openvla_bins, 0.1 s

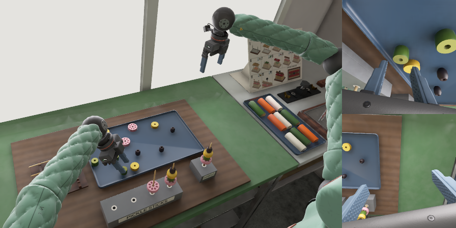R 177 -213 1167, -12 73 67, 72 -40 56, 110. L -184 200 1042, 39 72 57, 14 -66 74, 41. Base. Camera 1809, 12 -73 -67

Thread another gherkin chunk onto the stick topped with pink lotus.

128 128 128 128 128 128 255 127 132 132 128 128 128 87 128 128 128
